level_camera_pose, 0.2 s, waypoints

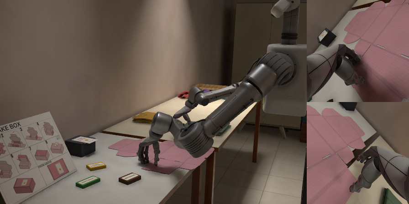R 181 584 2106, 14 99 -2, -98 15 14, 88, tips 10 -2 134, 24 102 137, 6 104 135, -11 104 131. L 3 627 1688, 9 99 -10, 68 -14 -72, 53, tips 13 -17 134, 25 -86 135, 6 -86 135, -11 -86 131. Base. Camera 1429, 0 19 98, 100 -2 0
R545646776514599498402515514088t500500500i500500500m500500500r500500500 L501657672509599490568486428053t500500500i500500500m500500500r500500500 B500500500

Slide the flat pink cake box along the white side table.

R545647776514599498402515514086t500502500i501507499m500495500r500495500 L504657665510599490570486430053
